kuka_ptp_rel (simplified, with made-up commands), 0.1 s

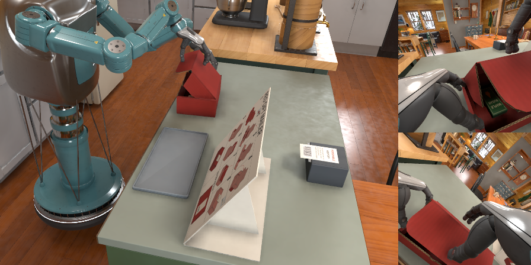R joints 86 7 -63 83 38 -97 61, 595 1 184, 0 0 -100, 100 0 0, 75, tips 15 2 124, 21 91 125, 4 92 125. L joints 43 12 -12 94 35 -78 35, 614 124 88, 1 -57 -82, -100 -6 3, 82, tips 17 3 125, 21 -95 126, 4 -94 125. Torso joints 261. Base. Camera 788 -1330 739, -10 82 -56, 99 14 4

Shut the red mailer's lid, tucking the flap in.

R: PTP_REL {A1 -0.37, A2 0.13, A3 -0.15, A4 0.13, A5 -0.23, A6 0.25, A7 0.09}
R: GRIP(64.5)
R: SET_thumb({thumb_x 0.0, thumb_y 5.1, thumb_z -0.2})
R: SET_index({index_x 0.0, index_y -4.6, index_z 0.0})
R: SET_middle({middle_x 0.0, middle_y -4.6, middle_z 0.0})
L: GRIP(79.8)
